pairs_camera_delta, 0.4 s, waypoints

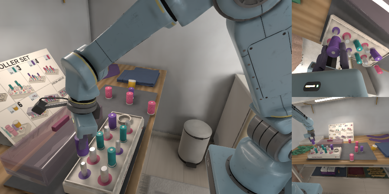R -179 105 458, -22 88 41, -47 -47 75, 31. Base. Camera 523, 7 -87 -50

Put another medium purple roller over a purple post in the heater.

position x=-1 y=+17 z=+1 rotation rx=-0.5 ry=-0.5 rz=+0.1 grip=-30
